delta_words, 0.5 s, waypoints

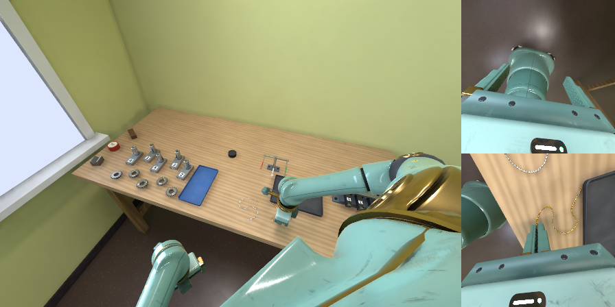R 198 687 340, 0 100 0, 40 0 92, 3. L -145 691 137, 0 100 0, 81 0 58, 110. Head -36 43. Camera 736, 0 68 73, 100 0 0

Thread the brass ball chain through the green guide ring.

R right 3 up 114 away 73 tipnear 1 cw 16 tipright 1 open 3 L right 0
